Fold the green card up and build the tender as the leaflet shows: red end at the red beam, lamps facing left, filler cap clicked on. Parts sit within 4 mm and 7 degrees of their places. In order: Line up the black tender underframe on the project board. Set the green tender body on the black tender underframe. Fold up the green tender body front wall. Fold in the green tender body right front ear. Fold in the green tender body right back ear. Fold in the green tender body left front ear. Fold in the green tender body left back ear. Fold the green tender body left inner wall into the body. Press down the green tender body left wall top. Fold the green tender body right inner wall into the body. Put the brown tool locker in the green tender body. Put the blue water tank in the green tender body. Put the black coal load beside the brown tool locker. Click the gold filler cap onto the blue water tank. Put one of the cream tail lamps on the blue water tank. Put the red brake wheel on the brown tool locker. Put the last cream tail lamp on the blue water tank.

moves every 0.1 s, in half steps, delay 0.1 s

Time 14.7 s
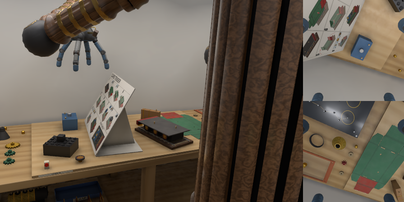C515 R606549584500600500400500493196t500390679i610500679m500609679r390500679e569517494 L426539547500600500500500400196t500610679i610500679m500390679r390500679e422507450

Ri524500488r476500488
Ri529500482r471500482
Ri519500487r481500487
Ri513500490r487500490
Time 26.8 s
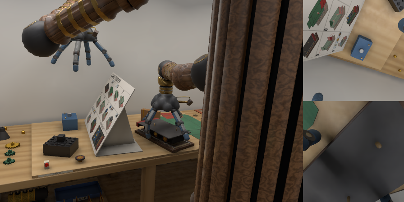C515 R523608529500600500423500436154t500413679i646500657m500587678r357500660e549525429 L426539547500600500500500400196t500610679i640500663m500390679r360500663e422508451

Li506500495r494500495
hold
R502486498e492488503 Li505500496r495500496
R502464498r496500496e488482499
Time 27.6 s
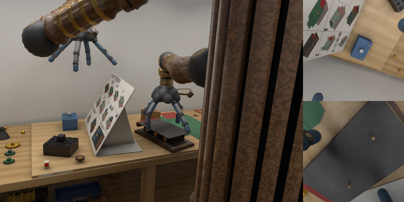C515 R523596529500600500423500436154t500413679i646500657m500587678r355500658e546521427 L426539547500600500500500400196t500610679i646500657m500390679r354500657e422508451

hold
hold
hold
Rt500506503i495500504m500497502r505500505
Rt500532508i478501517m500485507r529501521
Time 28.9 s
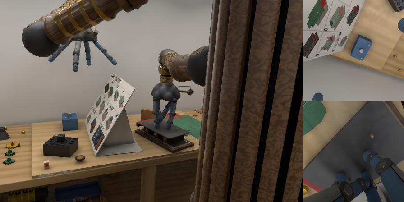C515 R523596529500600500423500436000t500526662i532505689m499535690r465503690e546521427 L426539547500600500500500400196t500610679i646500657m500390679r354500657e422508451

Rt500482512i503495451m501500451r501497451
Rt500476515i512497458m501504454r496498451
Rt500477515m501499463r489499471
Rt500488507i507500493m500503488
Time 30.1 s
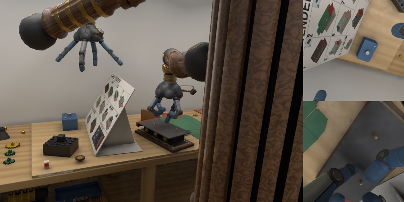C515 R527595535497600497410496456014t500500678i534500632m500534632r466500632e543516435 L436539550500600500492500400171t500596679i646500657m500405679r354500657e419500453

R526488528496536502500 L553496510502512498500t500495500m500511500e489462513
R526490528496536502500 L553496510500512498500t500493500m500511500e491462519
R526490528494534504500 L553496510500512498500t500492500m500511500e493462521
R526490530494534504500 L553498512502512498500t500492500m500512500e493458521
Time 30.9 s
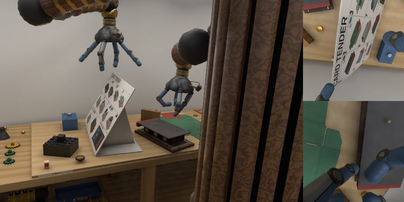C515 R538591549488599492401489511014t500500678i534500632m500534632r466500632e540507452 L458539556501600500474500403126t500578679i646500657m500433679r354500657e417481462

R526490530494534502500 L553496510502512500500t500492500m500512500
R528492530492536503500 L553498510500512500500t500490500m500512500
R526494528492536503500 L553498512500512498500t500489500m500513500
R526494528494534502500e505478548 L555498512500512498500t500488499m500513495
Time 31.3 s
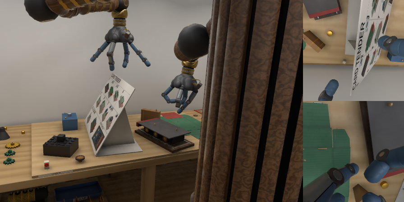C515 R543589556484598490408489538014t500500678i534500632m500534632r466500632e541503461 L470539559501600500465501406100t500567679i646500657m500447679r354500657e420482469

R526496530494534502500e506474550 L553498512502512500500t500488499m500513490
R526496530492534503500e510480551 L553498510502512500500t500488500m500511487
R526498528490534503500 L551500510500512500500t500489500m500510488e519498535
R526502528490534503500 L549504511500510500500t500489496m500504494e518502531
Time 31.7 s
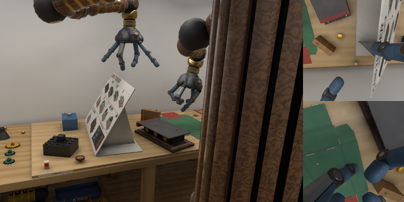C515 R549589563479597489423491564014t500500678i534500632m500534632r466500632e543499471 L482539562501600501456501410066t500550679i646500657m500465666r354500657e424481476

R526504530490534501500 L547512511502510498500t500488490m500504497e518506527
R526506528488534501500 L543518509502512498500t500489488
R526506528488534501500 L539522507502512500500t500490491m500500499
R526506528488534501500 L539526507500512500500t500495499i498500502m500506497r502500502
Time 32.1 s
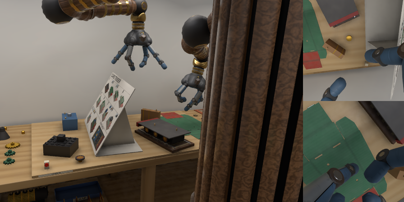C515 R553590569476596486440496580014t500500678i534500632m500534632r466500632e547496482 L490542564502600501449502414049t500537668i646500657m500468663r354500657e427483481

R526506528488534501500 L539530507500512500500t500503503i499500500m500501500r501500500
R526508528488534501500 L537534507502512500500t500501498
R526510528488534499500 L534536506502512500500t500497494m500498501
R526510528488534499500e536492556 L530538506502512500500t500496496i502500498m500504498r498500498
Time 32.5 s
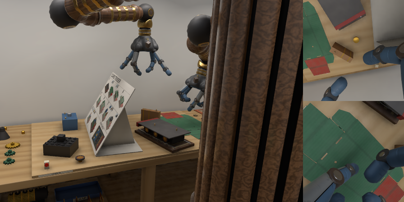C515 R559592576472595484463505593014t500500678i534500632m500534632r466500632e553495492 L498550567502600501441502419046t500535667i642500661m500469663r358500661e432487485

R526510528488532501500 L530540506502512498500t500500499i505500495m500499500r495500495
R526510528488532501500 L530540506502510498500t500500499i505500496m500502499r495500496
R526510528486534499500 L530540504500510500500t500499499m500497501e519516517
R526510528486534501500 L530542504500512500500e521514519
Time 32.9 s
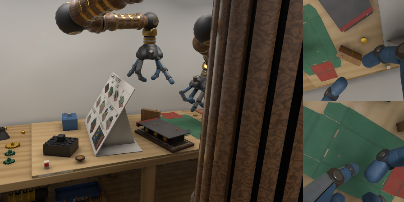C515 R564595583468593481488515598014t500500678i534500632m500534632r466500632e561494502 L504559568503600501435503424043t500533663i642500662m500470662r358500662e435492488

R526510528488534501500 L532540506502512500500i504500496r496500496e521518517
R526510528488534499500 L532540506502512500500e525532512
R524510526488532499500 L530540506502512500500e529538512
R524512524488530501500 L528542506502512500500i504500496r496500496
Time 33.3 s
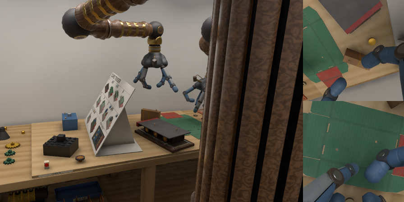C515 R569598589463591481514526596014t500500678i534500632m500534632r466500632e570493510 L511569570503600501428503431044t500532663i643500660m500468663r357500660e440497491

R519520519492524501500 L530542504502512500500i503500497
R513532509496514500500 L532540504502512500500
R506528502 L530540506502512500500
R504512498 L528540506502510500500
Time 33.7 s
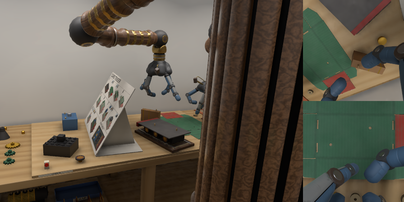C515 R572604593460590481528532591014t500500678i534500632m500534632r466500632e576497514 L518580572504600502421504439044t500532663i642500661m500468663r357500660e445502493

R500500498 L530542506502510500500i503500497
L530542506502512500500
R502498498500502500500 L532540506502512500500e529512520
L532540506502512500500i503500497
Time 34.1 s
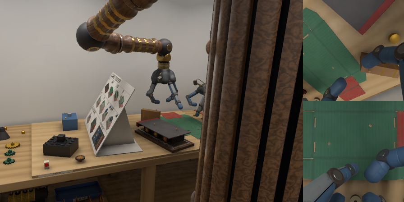C515 R572604593460590481528531591014t500500678i534500632m500534632r466500632e576497514 L524588573504600502416505445044t500532663i641500662m500468663r357500660e451506496

L530540506502512500500
L528542504502510500500i503500497
L530540504502512500500i503500497
L528542504502512500500i503500497
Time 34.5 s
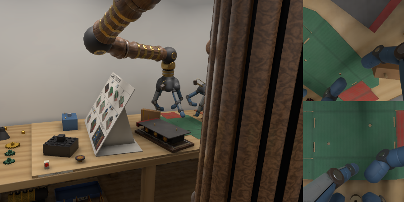C515 R572604593460590481528531591014t500500678i534500632m500534632r466500632e576497514 L531599575504600502411505454044t500532663i639500664m500468663r357500660e457510499

L524542504500508500500
L514542503e525514508
L506532500502502500500e514510505
L502514498i506500495
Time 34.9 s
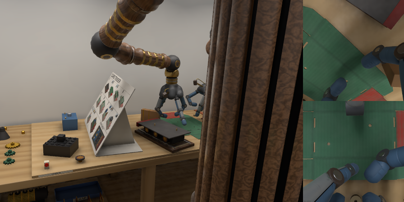C515 R572605593460590481528531591014t500500678i534500632m500534632r466500632e576497514 L534608576505600502410505458044t500532663i637500665m500468663r357500660e462513500

hold
hold
Li505500496
R504506498 L502506498i505500496
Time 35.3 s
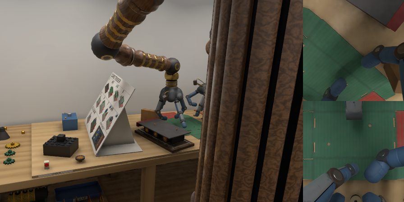C515 R572604593460590481528531591014t500500678i534500632m500534632r466500632e576497514 L534608576505600502409505458044t500532663i640500663m500468663r357500660e461513500

R504520496 L502520498i505500496
R504530496502498502500 L502530498i504500496
R504532496e527514510 L500532498
R504528496e527514510 L500528498
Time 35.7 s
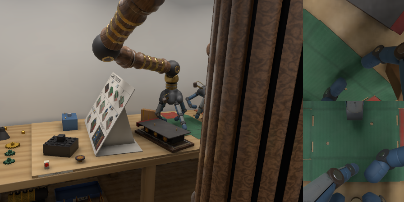C515 R572610593460590481527531591014t500500678i534500632m500534632r466500632e579500515 L534614576505600502409505458044t500532663i644500659m500468663r357500660e463516499

R502518496 L502522496
R502516494 L502514496
R502514496 L502504498
R502518496 Lt500501501
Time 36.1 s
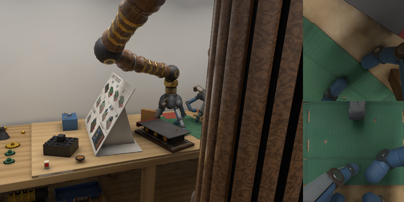C515 R572613593460590481527531591014t500501678i534500632m500534632r466500632e581501515 L534618576505600502409505458043t500531662i646500658m500468663r357500660e464517499

hold
Rt500498501 Lt500502502
hold
Rt500497502
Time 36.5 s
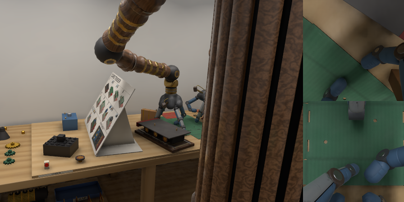C515 R572613593460590481527531591014t500501678i534500632m500534632r466500632e581502515 L534618576505600502409505458043t500531662i646500658m500468662r357500660e465517499

L504502502m500500501
L510502503
L517502507
Rt500497502 L519502507t500502502
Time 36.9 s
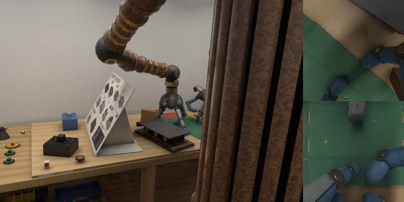C515 R572613593460590481527531591013t500501678i534500632m500534632r466500632e582502515 L535618577504600502409505458043t500532662i646500658m500469663r357500660e466517500

L514502505504498494500m500499501
Rt500496502 L508498503507500481500t500500502m500499500
R500518494t500494502 L504498500510500475500
Rt500494503 L502498500514500473500t500496501e460524451
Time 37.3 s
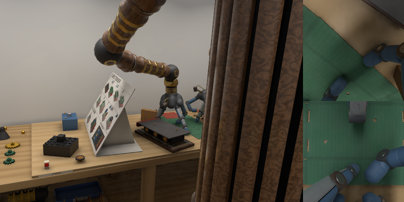C515 R572613593460590481527531591013t500501678i534500632m500534632r466500632e582502515 L536616577516599507411517458048t500535664i646500658m500468663r357500660e462519496

Rt500495502 L504496500512500477500
L508494501t500495500
L510494501
Rt500495503 L510492501
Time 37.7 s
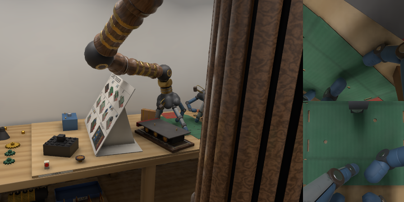C515 R572613593460590481527531591014t500500678i534500632m500534632r466500632e582502515 L536615577522597511412525458048t500536666i646500658m500468663r357500660e458521491

Rt500495503 L510490501t500493498
L508488501t500492496
L508490501t500491494
Lt500490493
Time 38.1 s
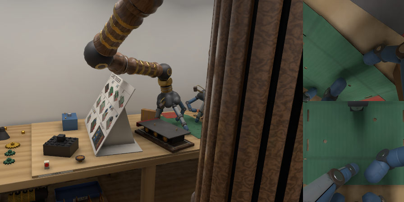C515 R572613593460590481527531591014t500501678i534500632m500534632r466500632e581502515 L536613577523597511413525458048t500536667i646500658m500468663r357500660e457521490

Lt500490493
Rt500494503
Lt500490494
L512494503
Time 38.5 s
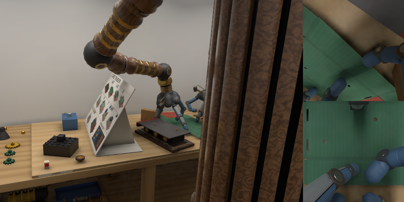C515 R572613593460590481527531591014t500501678i534500632m500534632r466500632e581502515 L536613577523597511413525458047t500534664i646500658m500468663r357500660e457521490

L514486503t500490495
L516482505502502496500
Rt500493503 L518480505502502494500t500489496
L521476507503500492500t500488495
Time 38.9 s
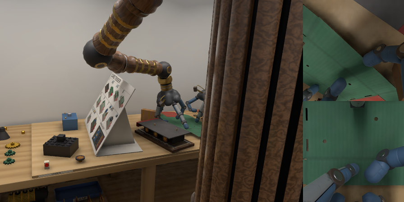C515 R572613593460590481527531591014t500501678i534500632m500534632r466500632e581502515 L536610577524597511413526459048t500535665i646500658m500468663r357500660e456520490

L527476508507500487500t500487495
Rt500494503 L533476510507500483500t500486494
Rt500494503 L531478512507500483500
Rt500494504 L533482512509500483500
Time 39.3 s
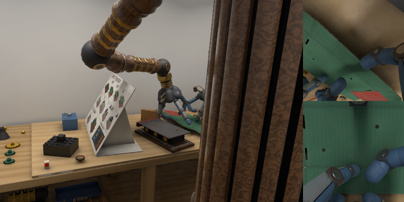C515 R572613593460590482527531591012t500503676i534500632m500534632r466500632e581502515 L541604580534593516416537460040t500528662i646500658m500468663r357500660e455521488

Rt500493505 L537486513509500481500t500495498
L537494513509500481500t500501500e509518491
Rt500490506 L531500512509500483500t500507502
Rt500488506 L525508508509500483500t500508502
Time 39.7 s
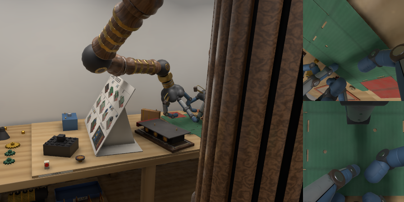C515 R572613593460590482527531591011t500503677i534500632m500534632r466500632e581502515 L549603583544587520421549463039t500526661i646500658m500468663r357500660e457525485

Rt500489505 L521512509509500483500
Rt500489505 L519516509507500487500
Rt500488506 L519518507504500494500
Rt500487507 L510508501500498500500
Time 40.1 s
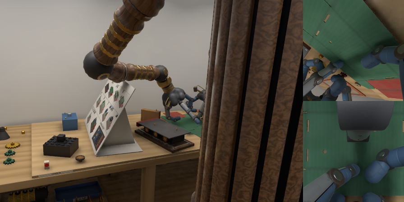C515 R572613593460590482527530591012t500503677i534500632m500534632r466500632e581502515 L552605586552582525425557466044t500531663i646500657m500468663r357500660e459530483

Rt500486507 L497498488496500506500
Rt500485507 L481484481493500513500
L463470483491500519500
Rt500486507 L458476477488502523500t500495500m500505500r497500497
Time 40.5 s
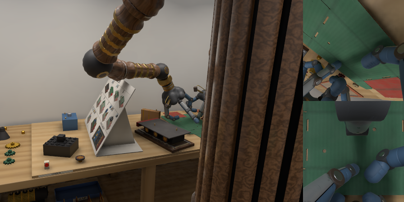C515 R572613594460590482527531591013t500501678i534500632m500534632r466500632e581502515 L546603582542588520420547463044t500531663i646500657m500468663r357500660e456526484

Rt500486507 L458490477488504527500e486454531
L460502479490508527500t500495501m500505500e492458533
Rt500484507 L463510481492512527500t500495500m500506499e500464532
L473510486493510521500t500499500m500502499e504474526
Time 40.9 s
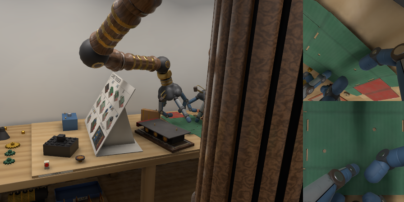C515 R572613594460590482527530591013t500501678i534500632m500534632r466500632e581502515 L537604578526596512411528465030t500524663i646500657m500475663r358500661e453518489

L489504493t500496497i496500503m500507496r498500498
Lt500499500i501500500m500501500r496500497
Lt500496498i498500502m500505497r498500498
Lt500494497i495500505m500509495r502500501
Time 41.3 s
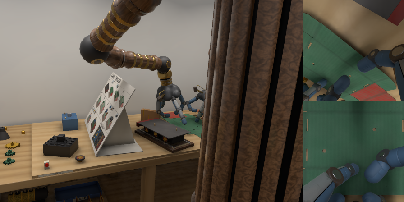C515 R572613594460590482527530591014t500501678i534500632m500534632r466500632e581502515 L536604577524596511410526466025t500522662i645500658m500478661r356500660e453516491

Lt500500501i501500500m500500501r498500498
Lt500499500i498500502m500503500r502500501
L502500500t500504503i504500497m500495505r496500496
Lm500496503
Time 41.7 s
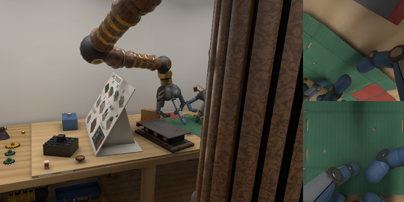C515 R572613594460590482527530591014t500501678i534500632m500534632r466500632e581502515 L536604577524596511410526466022t500521662i643500660m500480661r357500659e453516491

L502500500r496500497
hold
hold
L504504502498494500500t500503500m500497500
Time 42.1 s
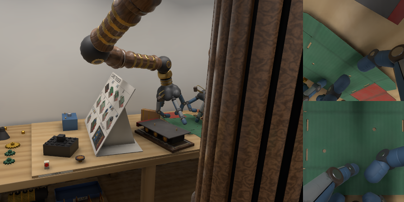C515 R572613594460590482527530591014t500501678i534500632m500534632r466500632e581502515 L536604577524596511410526466026t500523663i645500659m500477663r353500657e454516491

L508512505496488500500t500508500m500492500
L506524504498490500500t500508500m500491500
Rt500486507 L504528500t500506500
L502520498m500497500
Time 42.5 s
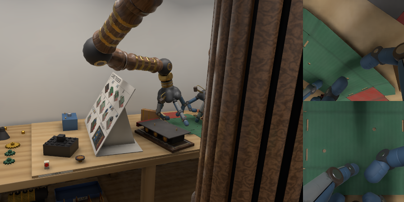C515 R572613594460590482527530591014t500501678i534500632m500534632r466500632e581502515 L537609578523597511412526460042t500531663i645500659m500469663r354500657e456519491

hold
hold
hold
L504508500
L504518500
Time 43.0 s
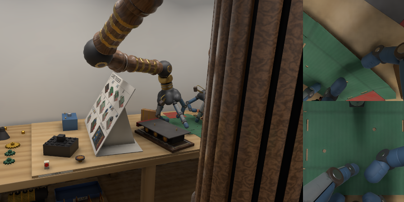C515 R572613594460590482527530591014t500501678i534500632m500534632r466500632e581502515 L537610578523597511412526460044t500532663i645500659m500468663r354500657e457520491

L504522500
L504520502
L508512501
L510504503
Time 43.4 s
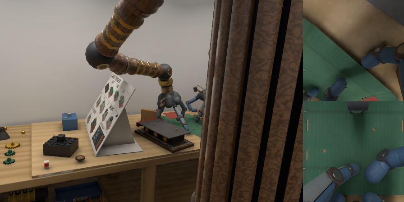C515 R572613594460590482527530591014t500501678i534500632m500534632r466500632e581502515 L538615579523597511412526460044t500532663i645500659m500468663r354500657e459522491

Rt500487507 L512500503
L514498503
L514498503
Rt500485507 L512498505
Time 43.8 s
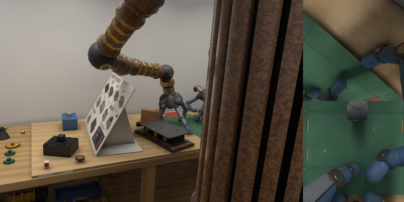C515 R572613594460590482527530591013t500502678i534500632m500534632r466500632e581502515 L540615580523597511412526460045t500532663i645500659m500468663r354500657e461522493

hold
Lt500497499
Lt500496499
Rt500484507 Lt500495499
Lt500495498
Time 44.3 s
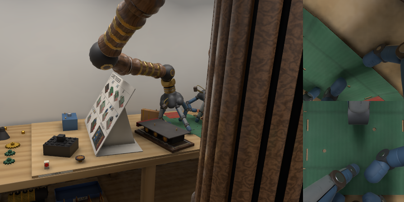C515 R572613594460590482527530591013t500502678i534500632m500534632r466500632e581502515 L541615580523597511412525460047t500535664i645500659m500468663r354500657e461522493

Rt500483507 L508492501e505492510
Rt500483508 L510486501t500494497e503488512
L512482501
Rt500484508 L512482503t500493497
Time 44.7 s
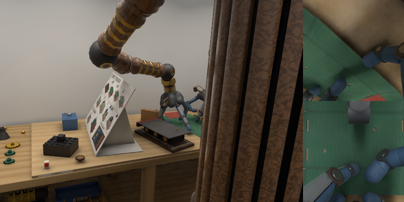C515 R572613594460590482527530591013t500501678i534500632m500534632r466500632e581502515 L541612580523597511412525460046t500534664i645500659m500468663r354500657e461520494

L512482503502500496500
Rt500482508 L514480505504500494500
L519478507505500492500t500494498
Rt500481508 L521476507505500488500
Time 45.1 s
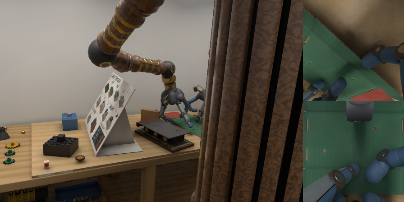C515 R573613594460590482527530591013t500501678i534500632m500534632r466500632e581502515 L543608581526596513413529460044t500531662i645500659m500468663r354500657e459519493

L525480508507500485500
Rt500481508 L527482510507502483500
Rt500482508 L531484512507502483500
L533490512509500483500t500499500
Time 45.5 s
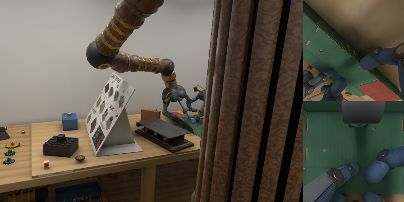C515 R573613594460590482527530591014t500500678i534500632m500534632r466500632e581502515 L547604583535592516416539462040t500528661i645500659m500468663r354500657e459522491

L531498512509500483500t500501501
L529504512509500481500
L527510510509500483500t500502501
Rt500483508 L523516508507498485500t500502501e513522489
